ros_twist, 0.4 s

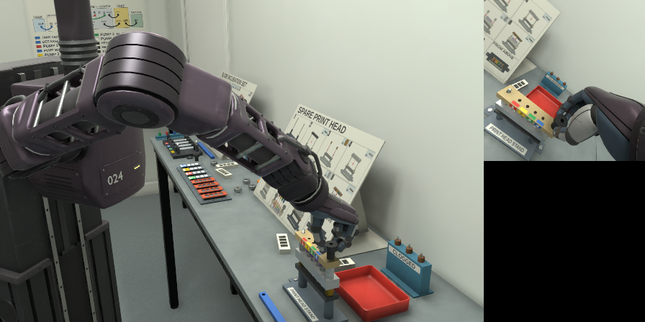R 497 66 157, -3 7 -100, 71 70 3, 16, tips 12 24 104, 20 53 106, 5 52 105, -8 36 47, -18 35 43. Base. Camera 676 -637 559, -42 85 -33, 90 43 -3

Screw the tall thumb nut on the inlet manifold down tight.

twist: {linear: {x: 0.000, y: 0.000, z: 0.000}, angular: {x: 0.00, y: 0.00, z: 0.00}}
gripper: {position: 0.024}
thumb: {thumb_x: -0.010, thumb_y: -0.040, thumb_z: 0.008}
index: {index_x: 0.003, index_y: 0.036, index_z: 0.007}
middle: {middle_x: 0.000, middle_y: 0.021, middle_z: 0.003}
ring: {ring_x: 0.000, ring_y: 0.000, ring_z: 0.000}
little: {little_x: 0.000, little_y: 0.000, little_z: 0.000}
cmd_vel: {linear: {x: 0.000, y: 0.000}, angular: {z: 0.000}}
